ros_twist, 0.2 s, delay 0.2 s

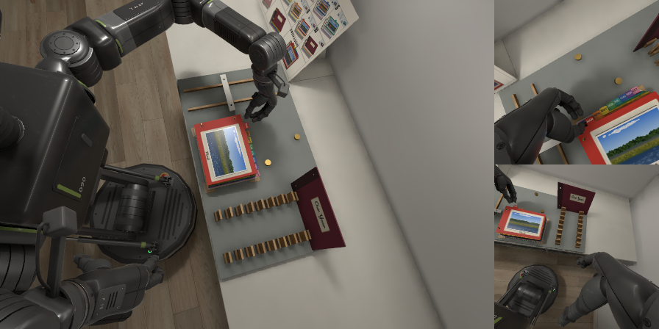R 251 -189 1104, -43 22 -88, 90 -1 -44, 96, tips 15 -12 123, 23 106 124, 6 106 125, -10 40 66, -22 39 60. L 470 250 890, -50 -39 -77, -74 -28 61, 13, tips 15 -33 124, 24 -61 125, 6 -61 125, -10 -41 66, -21 -39 60. Base. Camera 426 -155 1592, 6 33 -94, 99 8 9

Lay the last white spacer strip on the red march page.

right_twist: {linear: {x: -0.002, y: 0.001, z: 0.001}, angular: {x: 0.00, y: 0.00, z: 0.00}}
right_gripper: {position: 0.096}
right_thumb: {thumb_x: 0.000, thumb_y: 0.000, thumb_z: 0.000}
right_index: {index_x: 0.000, index_y: 0.000, index_z: 0.000}
right_middle: {middle_x: 0.000, middle_y: 0.000, middle_z: 0.000}
right_ring: {ring_x: 0.000, ring_y: 0.000, ring_z: 0.000}
right_little: {little_x: 0.000, little_y: 0.000, little_z: 0.000}
left_twist: {linear: {x: -0.011, y: 0.024, z: 0.016}, angular: {x: 0.11, y: -0.42, z: -0.55}}
left_gripper: {position: 0.013}
left_thumb: {thumb_x: 0.000, thumb_y: 0.000, thumb_z: 0.000}
left_index: {index_x: 0.000, index_y: 0.000, index_z: 0.000}
left_middle: {middle_x: 0.000, middle_y: 0.000, middle_z: 0.000}
left_ring: {ring_x: 0.000, ring_y: 0.000, ring_z: 0.000}
left_little: {little_x: 0.000, little_y: 0.000, little_z: 0.000}
cmd_vel: {linear: {x: 0.000, y: 0.000}, angular: {z: 0.00}}
